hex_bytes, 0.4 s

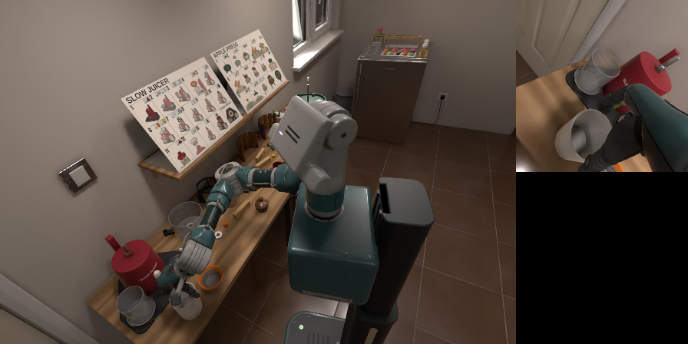R -340 777 388, 0 100 0, -98 0 18, 96, tips 15 -11 123, 24 100 126, 7 105 125, -10 40 66, -21 39 59. Base. Camera 1661, -7 63 77, 99 12 0

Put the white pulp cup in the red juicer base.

7E17EE8F7800800800000800800800800800800800800800800800800800800800800800800
